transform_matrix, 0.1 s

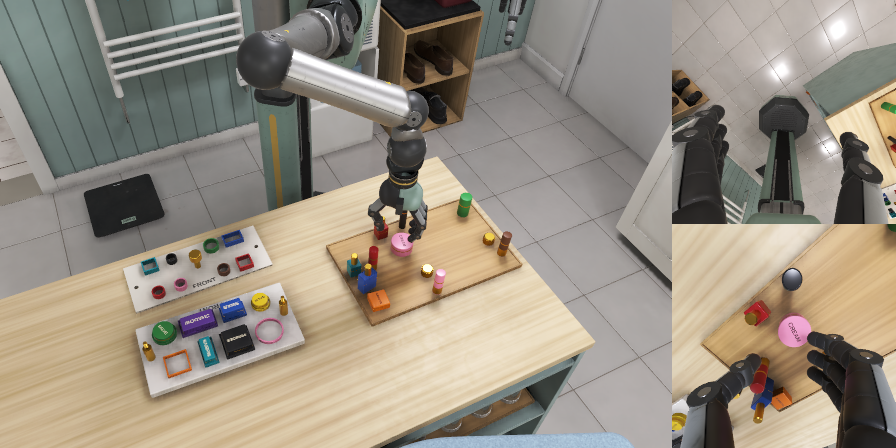R 306 -520 97, 0 0 -100, 100 8 -1, 53, tips 0 -36 145, 23 35 147, 0 35 147, -23 34 147. L 484 29 315, 0 0 -100, 0 -100 0, 126, tips 0 76 145, 23 -74 147, 0 -74 147, -23 -74 147. Base. Camera 377 -1433 1122, -15 65 -75, 97 23 0
right matrix: -0.082 0.997 -0.005 0.306 0.997 0.082 -0.005 -0.520 -0.005 -0.005 -1.000 0.097; gripper: 0.053; thumb: 0.000 -0.036 0.145; index: 0.023 0.035 0.147; middle: 0.000 0.035 0.147; ring: -0.023 0.034 0.147
left matrix: 1.000 0.000 -0.001 0.484 0.000 -1.000 0.003 0.029 -0.001 -0.003 -1.000 0.315; gripper: 0.126; thumb: 0.000 0.076 0.145; index: 0.023 -0.074 0.147; middle: 0.000 -0.074 0.147; ring: -0.023 -0.074 0.147
base: 0.000 0.000 0.000

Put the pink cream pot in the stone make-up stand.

right matrix: -0.125 0.992 -0.007 0.322 0.992 0.125 -0.005 -0.508 -0.004 -0.007 -1.000 0.075; thumb: 0.000 -0.037 0.145; ring: -0.023 0.035 0.147
left matrix: 1.000 0.000 -0.001 0.485 0.000 -1.000 0.001 0.029 -0.001 -0.001 -1.000 0.315
